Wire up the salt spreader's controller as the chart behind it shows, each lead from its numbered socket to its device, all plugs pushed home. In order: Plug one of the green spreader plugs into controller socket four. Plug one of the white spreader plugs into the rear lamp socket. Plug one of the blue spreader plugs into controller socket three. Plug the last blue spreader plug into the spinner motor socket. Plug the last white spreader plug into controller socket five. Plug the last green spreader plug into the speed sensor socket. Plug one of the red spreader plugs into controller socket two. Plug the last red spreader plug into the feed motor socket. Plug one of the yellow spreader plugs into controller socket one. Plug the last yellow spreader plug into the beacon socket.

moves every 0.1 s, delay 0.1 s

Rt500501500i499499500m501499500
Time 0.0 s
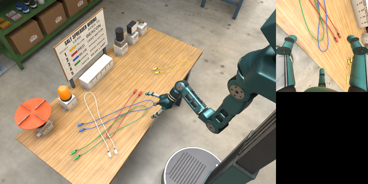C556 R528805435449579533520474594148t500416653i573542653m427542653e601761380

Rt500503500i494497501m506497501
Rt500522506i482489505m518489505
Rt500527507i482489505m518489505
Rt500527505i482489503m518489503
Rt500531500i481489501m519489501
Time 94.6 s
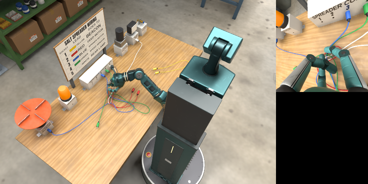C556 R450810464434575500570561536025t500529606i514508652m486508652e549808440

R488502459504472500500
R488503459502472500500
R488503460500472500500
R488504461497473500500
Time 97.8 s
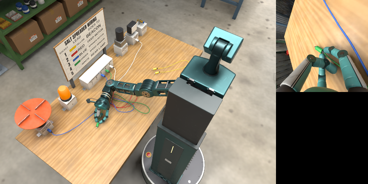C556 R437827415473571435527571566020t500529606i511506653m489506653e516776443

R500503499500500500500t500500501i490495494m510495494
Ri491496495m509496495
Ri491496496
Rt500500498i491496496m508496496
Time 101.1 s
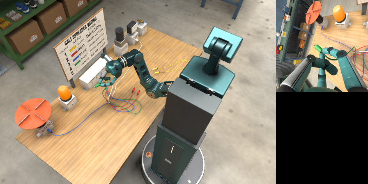C556 R451752438430563466551577539017t500529604i509505652m491505652e526787449

R524506545500518498500
R523508544500517498500
R522510544499517498500
R522511544499517498500
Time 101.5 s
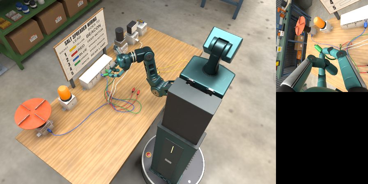C556 R462756460425565486562576521017t500529603i509505652m491505652e537793456

R523512544499517498500
R523512544500516498500
R522513543499516499500
R522514543499516499500
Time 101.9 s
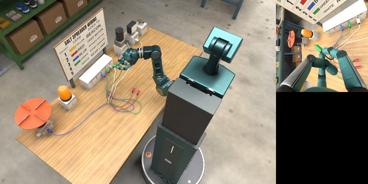C556 R472761480425566504566575504017t500529603i509505652m491505652e545797460

R522516543499516498500
R522516543499516498500
R522517543499516499500
R522517542499515499500
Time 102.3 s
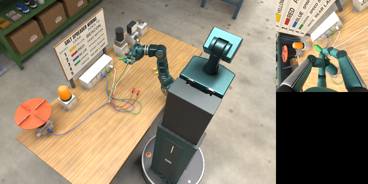C556 R482768499429568520567573487017t500529603i509505652m491505652e553801461

R522518542498515499500
R523518542498515499500
R523519542499514499500
R522519542499514499500
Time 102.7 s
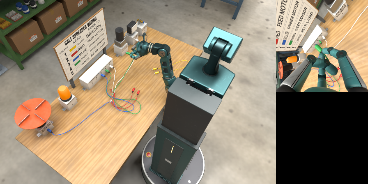C556 R491775515435569531563572472017t500529603i509505652m491505652e558803461

R523520541499514499500
R523520541499513499500
R522519539499511500500
R522517537500510500500
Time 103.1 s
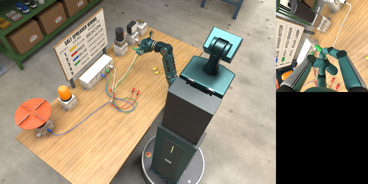C556 R502785535443571542557571458017t500529604i509505652m491505652e565804463

R520514531500506500500
R516511525500503500500
R509506514
hold
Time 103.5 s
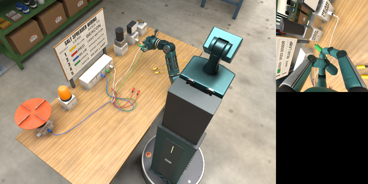C556 R509790546446571545554570454017t500529603i509505652m491505652e568804464

R500500500
hold
hold
B501500500
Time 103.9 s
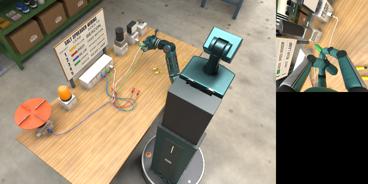C556 R509790546446571545554571455017t500529603i509505652m491505652e568804465

B508500500
B520500501
R501500502500500500500 B532500501
B543500501
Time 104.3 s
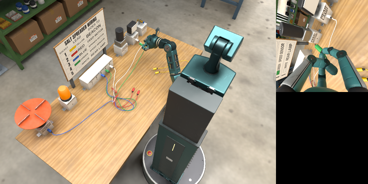C556 R513789552446571545555571455017t500529603i509505652m491505652e572804471

R502501503 B552500501
B559500502
B563500502
B565500503
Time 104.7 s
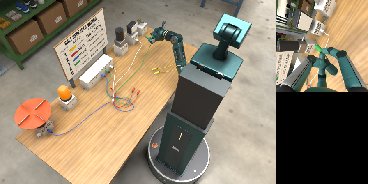C556 R526790572446571545555571455017t500529603i509505652m491505652e586804491

B565500503
B562500502
B556500502
B548500502
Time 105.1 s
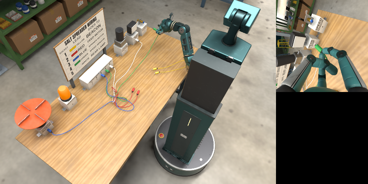C556 R540790595445571544555571455017t500529604i509505652m491505652e600804513

B538500501
B526500500
B514500500
hold
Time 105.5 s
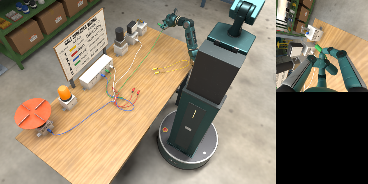C556 R547790605445571544555571455017t500529603i509505652m491505652e607804524

hold
hold
hold
hold
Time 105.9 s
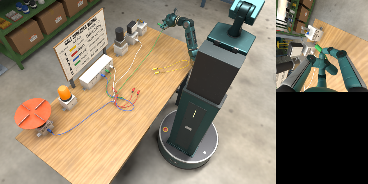C556 R546790604445571545555571456017t500529603i509505652m491505652e607804524

hold
hold
hold
hold
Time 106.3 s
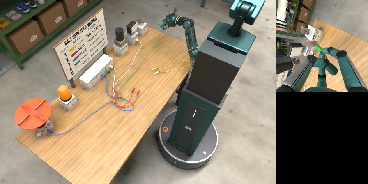C556 R546790604445571544555571455017t500529604i509505652m491505652e607804524

hold
hold
hold
R496509501
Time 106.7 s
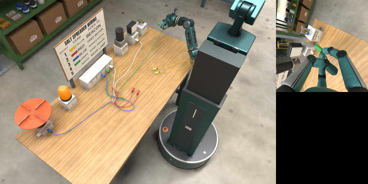C556 R547790604445571544555571455017t500529603i509505652m491505652e607804524

R492519503
R488529506
R485535507
R482539509
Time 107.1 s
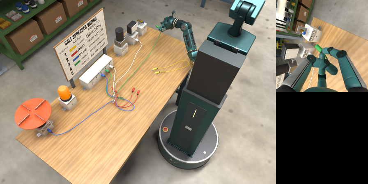C556 R542801606445571544555570455017t500529604i509505652m491505651e606806520

R479539511
R477535512500499500500
R478529512
R480520511
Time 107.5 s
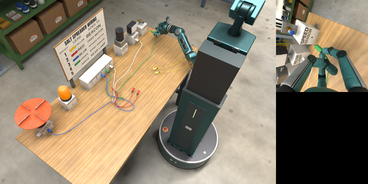C556 R533815611445571544556570456017t500529603i509505652m491505651e604805521

R484513510
R491505506501500501500
hold
hold
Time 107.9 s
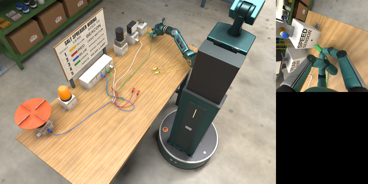C556 R528820614444571544555571456017t500529603i509505652m491505651e600802524

hold
R495501504499500498500
R491502509498500497500
R490501509
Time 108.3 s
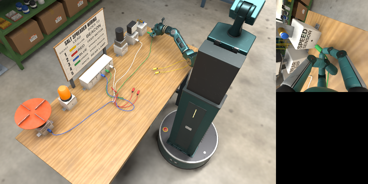C556 R526820616446572543557569455017t500529603i509505652m491505651e599799526

R492501506
R494500504
R496499503
R496499503
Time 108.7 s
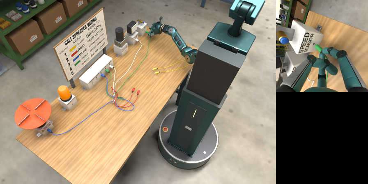C556 R523821618446573543557569455017t500529603i509505652m491505651e597797528

R496500503
R495499503
R494498503
R492498504
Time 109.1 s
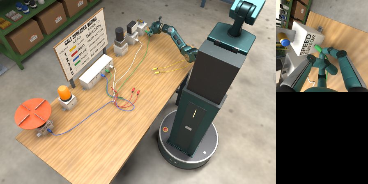C556 R522820619446573543557568455017t500529604i509505652m491505651e596795529

R491499505
R491499506
R490498506
hold
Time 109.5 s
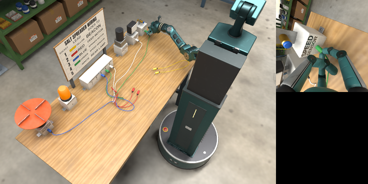C556 R520820621447573542557568455017t500529603i509505651m490506651e594792531

Rt500500501
R497500501
R500500500t500500502
R501501499t500500502
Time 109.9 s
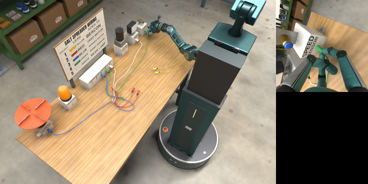C556 R520820620446573543557568455017t500529604i509505651m490506651e594793531

R502501498
hold
hold
Rt500500497
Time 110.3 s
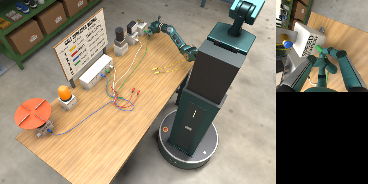C556 R520820620446573543557569455017t500529605i509505652m491505651e595794530

Rt500500498
Ri506503500m494504500
Ri508504499m492504499
Rt500500501
Ri506503500m495503500
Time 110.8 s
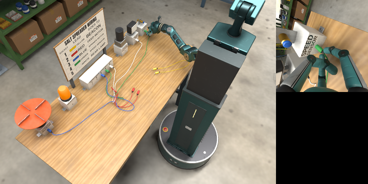C556 R521821620446573543557569455024t500529604i513508651m486508651e595794530

Rt500500502i501500501m500500501
Ri498499502m502499502
R500499500
Rm502499501
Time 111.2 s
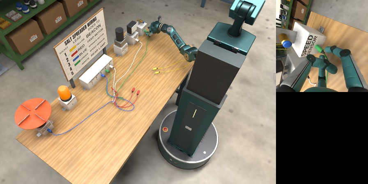C556 R521820620446573543557569455027t500529606i515509652m485509652e595794530

hold
hold
R501495499
R503488498
R507482495
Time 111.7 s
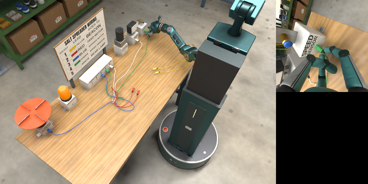C556 R521819620446573543557569455025t500529606i514508653m486508653e595795530

R510479492501500500500
R513481489504500500500
R514485487509500499500
R512488487516498493500
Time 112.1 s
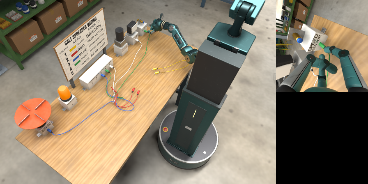C556 R526811616446571546557571458025t500529606i514508653m486508653e598800525

R511489487522497486500
R510489487526497482500
R511489487527497479500
R511490486526497478500
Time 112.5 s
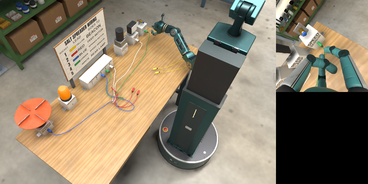C556 R531805611459562567573566484025t500529606i514508653m486508653e600806516

R512491486526497477500
R511492486525497476500
R511492487524498476500
R511493487524498475500
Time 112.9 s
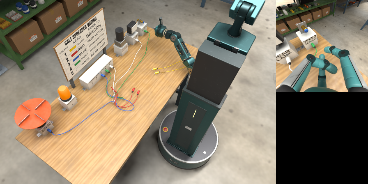C556 R536802606473547584591542506025t500529606i514508653m486508653e602810510

R511493488523498475500
R511494488523497474500
R511495488522497473500
R511496488521498473500
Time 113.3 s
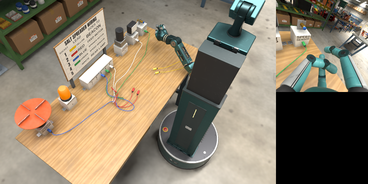C556 R541798601483523596599501517025t500529606i514508653m486508653e605814502

R511496488521498473500
R511497488520498472500
R511497489519498471500
R511497489519498471500
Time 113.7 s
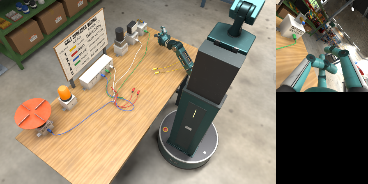C556 R545796595484499599589456514025t500529606i514508653m486508653e609816496

R510498490519498471500
R510499490518498471500
R511499490517498470500
R511499490516498470500
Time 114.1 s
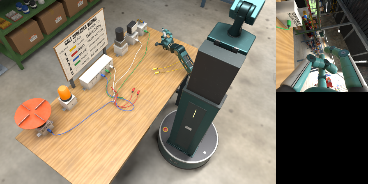C556 R549794591476481595560420499025t500529606i514508653m486508653e614818490

R510500490516498469500
R510500490515498469500
R510500490514498469500
R509501490514498468500
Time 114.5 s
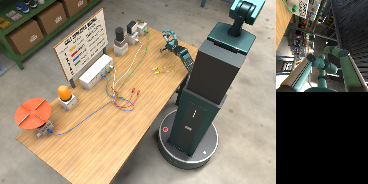C556 R554794585460474588514404477025t500529606i514508653m486508653e619819484

R509501490513498468500
R509502490512498468500
R509502490512498468500
R508503491511498467500
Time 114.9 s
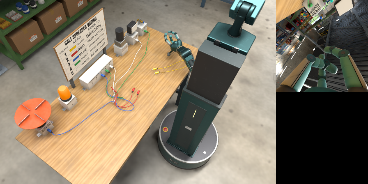C556 R557794581447479582475411461025t500529606i514508653m486508653e621820482

R508503491510498467500
R507504490509498467500
R507505490508497467500
R507505491507497466500
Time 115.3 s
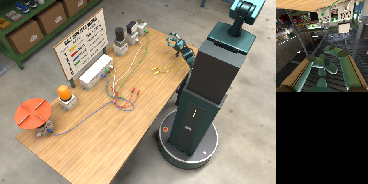C556 R561797576437500578435445447025t500529606i514508653m486508653e624820479

R506506491507498466500
R505507491506498466500
R505508492505498466500
R504508492504498466500
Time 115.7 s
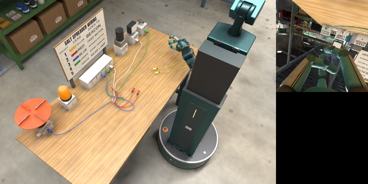C556 R563800573439522576421483442025t500529606i514508653m486508653e623820479

R504509492502498466500
R503510492501498466500
R502511493500499465500
R502511494499499465500
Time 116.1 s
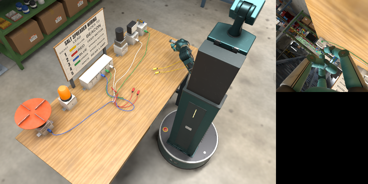C556 R566805569458550576427530439025t500529606i514508653m486508653e619819482

R501511494499499466500
R500512494498500466500
R500511495496501466500
R500510497496502468500
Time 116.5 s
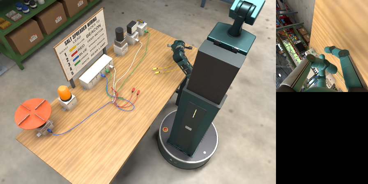C556 R567810567484565574448558438025t500529606i514508653m486508653e614819484

R499509498496502471500
R499508498496501477500
R499506499497501483500
R500503499498501491500
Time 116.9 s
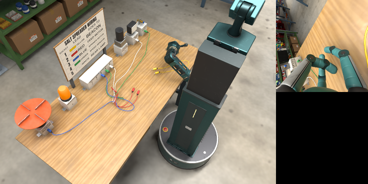C556 R567814565518570570476572434025t500529606i514508653m486508653e605817487

hold
R500500500
hold
hold
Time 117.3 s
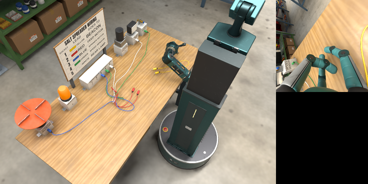C556 R568815565522570569479572434025t500529606i514508653m486508653e604817487

B496500500
B488500500
B479500500
B472500499
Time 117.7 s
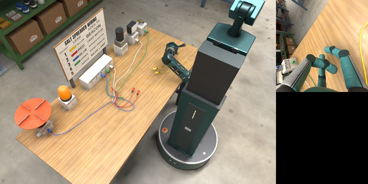C556 R565815562521570568479572433025t500529606i514508653m486508653e602817483

B464500499
B457500499
B450500499
B444500499
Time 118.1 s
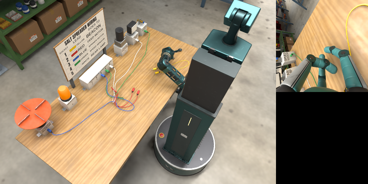C556 R557815549522570568479572434025t500529606i514508653m486508653e595817473

B439500499
B436500499
B432500499
B430500499
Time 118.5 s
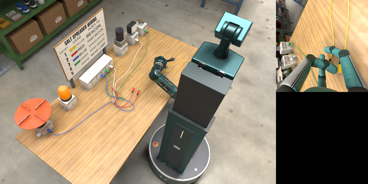C556 R541815524522570568479572434025t500529606i514508653m486508653e577817446

B429500499
B429500498
B429500498
B432500499
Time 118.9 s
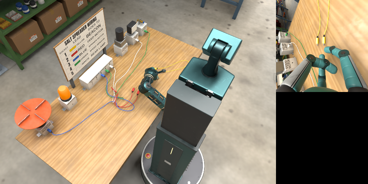C556 R524815498522569568479572434025t500529606i514508653m486508653e560817420

B434500499
B438500499
B444500499
B449500499
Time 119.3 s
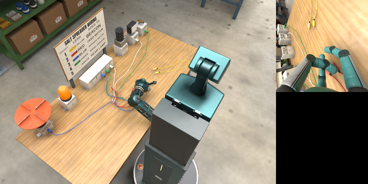C556 R511815478522569568479572434025t500529606i514508653m486508653e548817403

B455500499
B462500499
B470500499
B478500500
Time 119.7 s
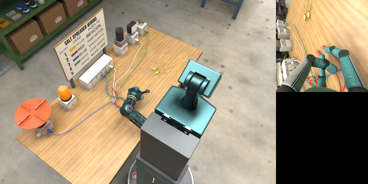C556 R501815463523569568478572434025t500529606i514508653m486508653e537817386

B486500500
hold
hold
hold
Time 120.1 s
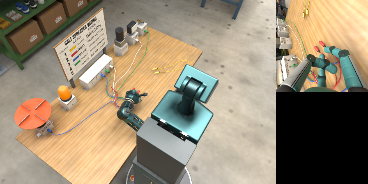C556 R498815459523569568478572434025t500529606i514508653m486508653e534817381

hold
hold
hold
hold
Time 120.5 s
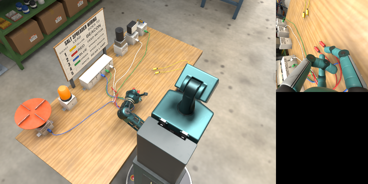C556 R498815459523570568478572434025t500529606i514508653m486508653e534817381

hold
R501506507
R502512514
R503518517
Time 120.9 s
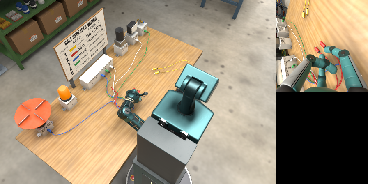C556 R499817462523570568478572434025t500529606i514508653m486508653e534817382

R503522517
R502521512
R501517506
R500512502
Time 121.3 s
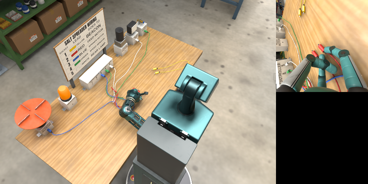C556 R499825467523570568478572434025t500529606i514508653m486508653e535817382

R501508501
R501505500
hold
Ri502501501m499501501
